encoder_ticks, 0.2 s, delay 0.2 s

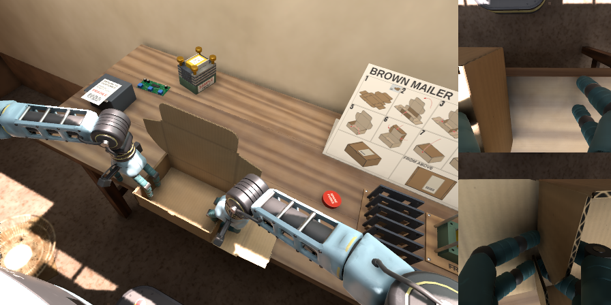R joints 103 45 -122 117 -93 52 161, 416 -116 853, 8 22 -97, 0 98 22, 0, tips 18 0 125, 19 13 128, -19 8 126, -19 -5 124. L joints 73 51 -85 118 -103 86 156, 400 156 867, 1 -3 -100, 2 100 -3, 91, tips 18 53 131, 19 -55 131, -19 -53 131, -19 53 131. Torso joints 674. Base. Camera 172 -205 1512, 55 22 -81, 43 -90 5
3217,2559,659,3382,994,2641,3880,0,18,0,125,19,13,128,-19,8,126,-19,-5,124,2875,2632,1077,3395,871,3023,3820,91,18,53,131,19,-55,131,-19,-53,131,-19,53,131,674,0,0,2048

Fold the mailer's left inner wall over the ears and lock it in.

3210,2554,654,3379,989,2640,3881,0,18,8,121,19,-5,120,-19,-8,117,-19,7,117,2890,2616,1084,3396,883,3055,3836,74,18,53,131,19,-47,134,-19,-47,132,-19,53,131,673,0,0,2048
